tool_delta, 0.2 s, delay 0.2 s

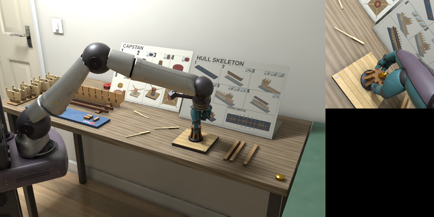R 126 577 1140, 0 100 0, 12 0 99, 33, tips 15 22 124, 24 70 125, 6 70 125, -10 43 56, -22 42 50. Base. Camera 1439, 0 40 92, 100 1 0

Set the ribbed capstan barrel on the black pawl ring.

R500500500500500500511t500493500i500507500m500507500r500500501l501499500 B500500500
